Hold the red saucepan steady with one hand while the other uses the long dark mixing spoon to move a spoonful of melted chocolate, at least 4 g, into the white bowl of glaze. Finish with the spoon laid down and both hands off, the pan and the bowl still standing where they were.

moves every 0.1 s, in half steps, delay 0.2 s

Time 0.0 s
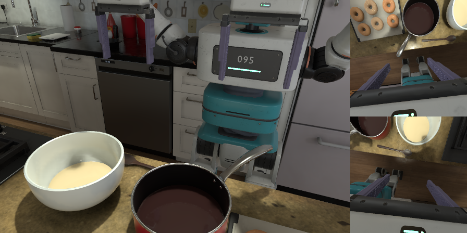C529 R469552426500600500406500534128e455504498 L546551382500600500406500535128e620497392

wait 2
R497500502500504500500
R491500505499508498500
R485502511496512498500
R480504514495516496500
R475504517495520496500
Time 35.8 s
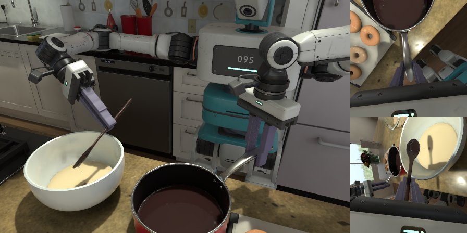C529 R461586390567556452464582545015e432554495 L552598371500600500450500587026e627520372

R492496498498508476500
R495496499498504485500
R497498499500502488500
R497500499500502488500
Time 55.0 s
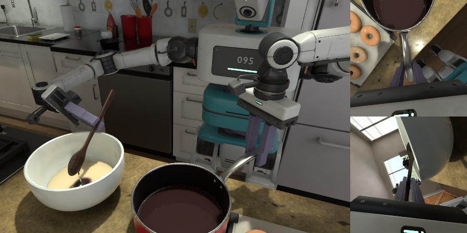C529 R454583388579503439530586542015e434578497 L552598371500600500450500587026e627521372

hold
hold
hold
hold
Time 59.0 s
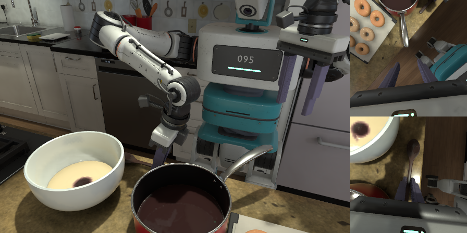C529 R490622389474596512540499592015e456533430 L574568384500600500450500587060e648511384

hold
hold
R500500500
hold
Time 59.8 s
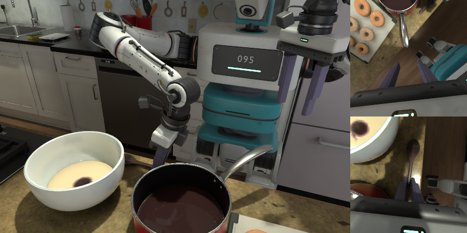C529 R490622389474596512540499592015e456533430 L574568384500600500450500587060e648511384

hold
hold
hold
hold
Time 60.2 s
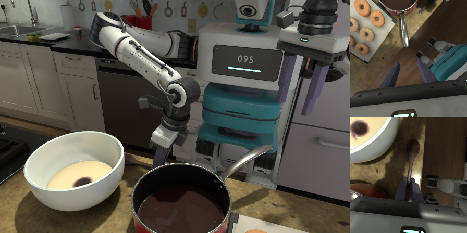C529 R490622389474596512540499592020e456533430 L574568384500600500450500587060e648511384

hold
hold
hold
hold
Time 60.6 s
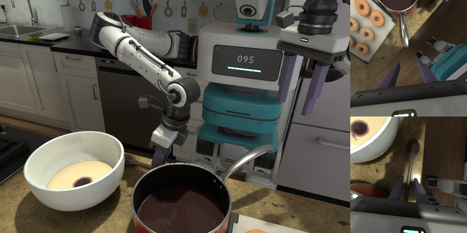C529 R490622389474596512540499592034e456533430 L574568384500600500450500587060e648511384

hold
R500496500
R500488500
R500470500
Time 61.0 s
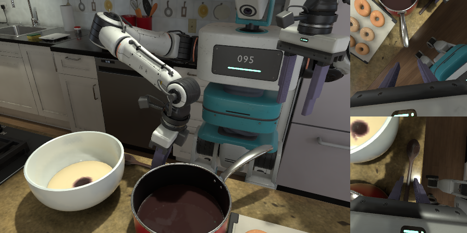C529 R490622389474596512540499592034e456533430 L574568384500600500450500587060e648511384

R500450500
R500428500
R498410501
R488400511e499456531
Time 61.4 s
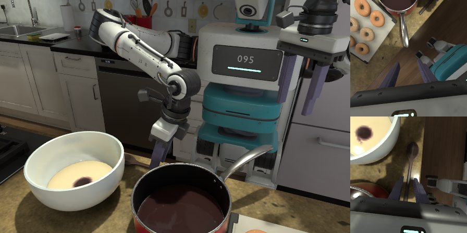C529 R490613389474596512540499592034e456529432 L574568384500600500450500587060e648511384

R479400524e496446546
R470404536e495442560
R461408545e495440572
R463422544e494454566
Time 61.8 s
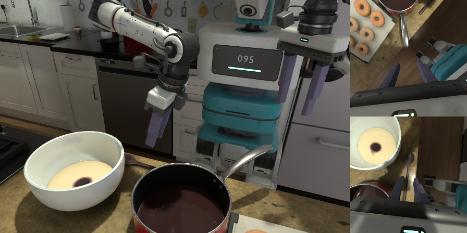C529 R487592392474596512540499592034e455517443 L574568384500600500450500587060e648511384

R468440537e496468553
R481462523e503478533
R492482509e507482517
R497494502
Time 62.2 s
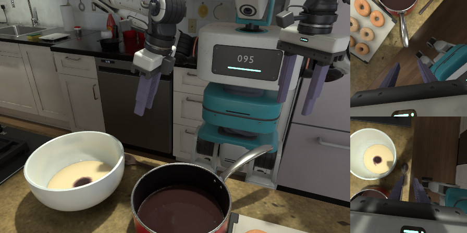C529 R480576401474596512540499592034e454510455 L574568384500600500450500587060e648511384

hold
hold
hold
hold
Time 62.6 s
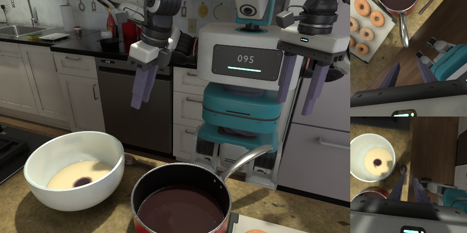C529 R479575402474596512540499592034e454508456 L574568384500600500450500587060e648511384

hold
hold
hold
hold
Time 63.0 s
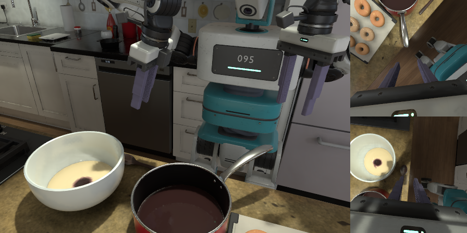C529 R479575402474596512540499592034e454508456 L574568384500600500450500587060e648511384

hold
hold
hold
hold
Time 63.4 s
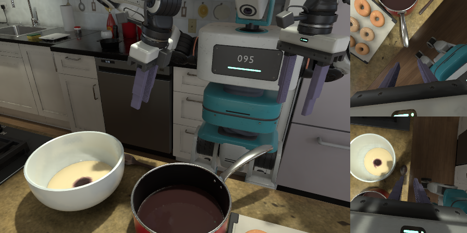C529 R479575402474596512540499592034e454508456 L574568384500600500450500587060e648511384

hold
hold
hold
hold
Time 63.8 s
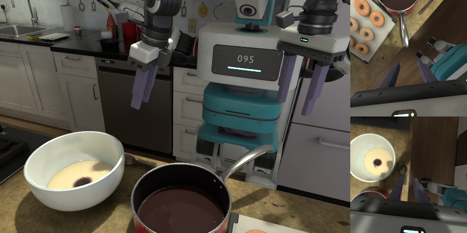C529 R479575402474596512540499592034e454508456 L574568384500600500450500587060e648511384

hold
hold
hold
hold
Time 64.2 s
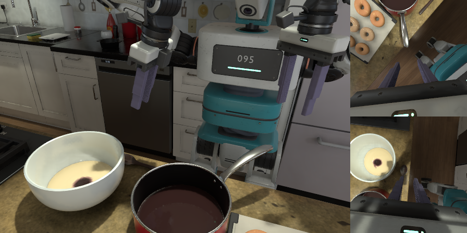C529 R479575402474596512540499592034e454508456 L574568384500600500450500587060e648511384

done
